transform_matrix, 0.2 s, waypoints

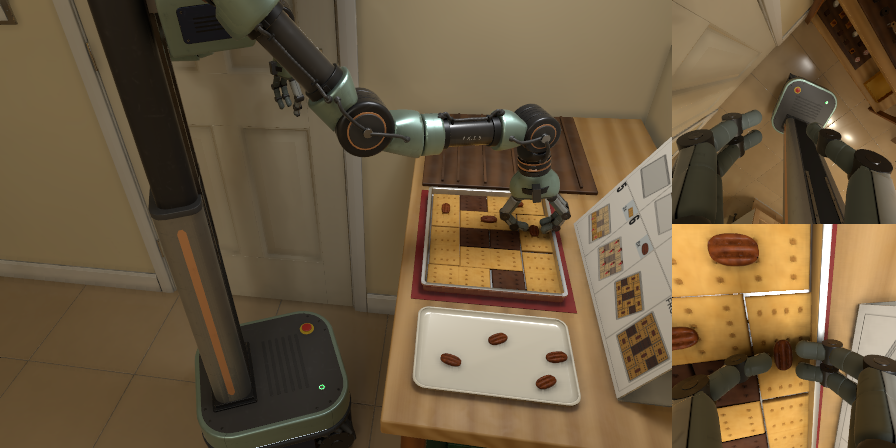R 600 -331 18, 15 -6 -99, 90 -40 16, 21, tips 0 -20 130, 12 19 131, -12 18 131. L 200 245 97, 0 0 -100, 34 -94 0, 45, tips 0 32 145, 12 -30 146, -12 -30 146. Base. Camera 50 -1064 728, 15 77 -62, 97 -23 -6
right matrix: 0.406 0.902 0.149 0.600 0.914 -0.401 -0.065 -0.331 0.001 0.163 -0.987 0.018; gripper: 0.021; thumb: 0.000 -0.020 0.130; index: 0.012 0.019 0.131; middle: -0.012 0.018 0.131
left matrix: 0.939 0.343 0.002 0.200 0.343 -0.939 0.003 0.245 0.003 -0.002 -1.000 0.097; gripper: 0.045; thumb: 0.000 0.032 0.145; index: 0.012 -0.030 0.146; middle: -0.012 -0.030 0.146
base: 0.000 0.000 0.000

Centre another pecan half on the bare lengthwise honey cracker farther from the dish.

right matrix: 0.406 0.902 0.149 0.600 0.914 -0.401 -0.065 -0.332 0.001 0.163 -0.987 0.022; index: 0.012 0.018 0.131
left matrix: 0.939 0.343 0.004 0.200 0.343 -0.939 0.003 0.244 0.004 -0.001 -1.000 0.097; gripper: 0.046; index: 0.012 -0.031 0.146; middle: -0.012 -0.031 0.146
